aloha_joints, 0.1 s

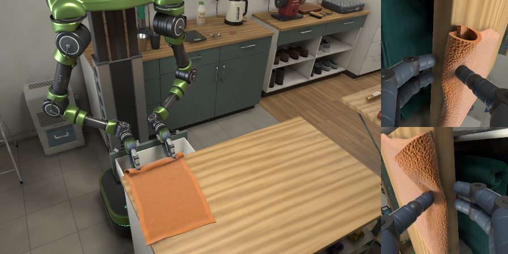R joints -60 -31 103 -105 -64 -67, 380 -92 805, 82 -1 -57, -57 0 -82, 24, tips 0 -22 146, 12 19 146, -12 19 146. L joints -59 -31 102 -107 -62 -65, 381 92 804, 83 -1 -56, 56 -1 83, 24, tips 0 22 146, 12 -19 147, -12 -19 147. Torso joints 617. Base. Camera 1425 -376 1901, -69 37 -62, 46 89 2
[-1.024, -0.548, 1.785, -1.875, -1.087, -1.136, 0.19, 0.000, 0.022, 0.146, 0.012, -0.019, 0.147, -0.012, -0.019, 0.147, -1.048, -0.541, 1.790, -1.839, -1.121, -1.168, 0.19, 0.000, -0.022, 0.146, 0.012, 0.019, 0.146, -0.012, 0.019, 0.146, 0.617, 0.000, 0.000, 0.000]

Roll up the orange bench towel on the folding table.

[-1.016, -0.551, 1.797, -1.880, -1.074, -1.139, 0.14, 0.000, 0.018, 0.145, 0.012, -0.016, 0.147, -0.012, -0.016, 0.147, -1.041, -0.543, 1.802, -1.836, -1.112, -1.177, 0.13, 0.000, -0.018, 0.146, 0.012, 0.016, 0.146, -0.012, 0.016, 0.146, 0.617, 0.000, 0.000, 0.000]
